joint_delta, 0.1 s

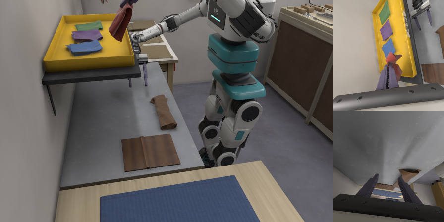R joints 51 37 -62 79 -79 61 -66, 518 -68 85, 3 72 -69, -100 2 -2, 73. L joints 116 48 -73 91 89 -84 -50, 581 209 547, 67 -26 -69, -72 2 -70, 3. Torso joints 403. Base. Camera 657 1172 756, -19 -80 -56, -97 22 1

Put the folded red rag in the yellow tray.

R501501500501501501501500 L492485476463474559472497 T499 B500500500
